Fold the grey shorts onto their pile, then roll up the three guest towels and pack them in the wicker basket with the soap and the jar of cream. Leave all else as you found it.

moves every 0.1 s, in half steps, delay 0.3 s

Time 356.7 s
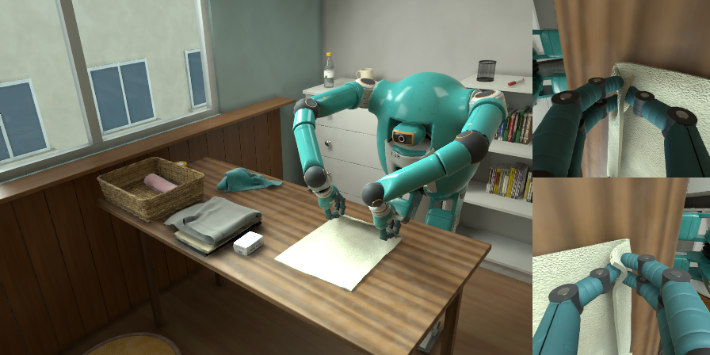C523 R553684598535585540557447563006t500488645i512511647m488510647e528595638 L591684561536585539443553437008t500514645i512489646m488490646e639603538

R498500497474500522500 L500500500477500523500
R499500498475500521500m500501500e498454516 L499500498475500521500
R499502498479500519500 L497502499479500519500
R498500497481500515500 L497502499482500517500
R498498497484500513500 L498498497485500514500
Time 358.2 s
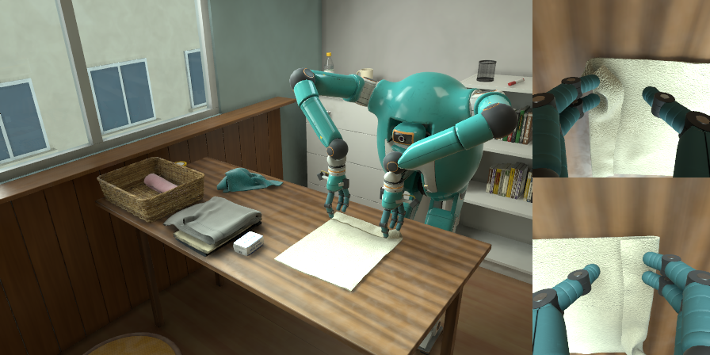C523 R552679597500600500567500574046t500468646i512531647m488531647e527571647 L590679559500600499433499426046t500532646i512469647m488469646e650584533

R540500514 L511500543
R525500510 L508500531
R509500503
hold
hold
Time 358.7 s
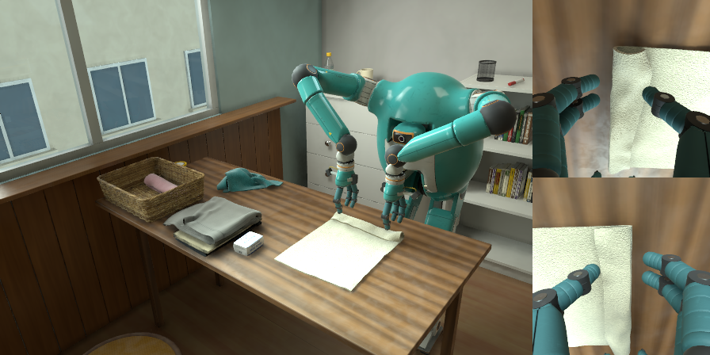C523 R561679600500600500567500574046t500468646i512531647m488531647e530569645 L593678569500600499433499426046t500532646i512469647m488469646e649583534

R500504500498500501500t500501500i500499500 L499504498498500501500t500499500i500501500e497494502
R499508498495500503500m500499500 L498508497497500502500t500496499i500503499m500503500
R499514498494500506500 L495512496495500503500t500499500i500501500m500502500
R499518498494500506500i500499500 L494518494494500506500t500495499i500504500m500503500
R499520498493500504500e508502487 L497522495494500506500t500501500i500500501m500501500
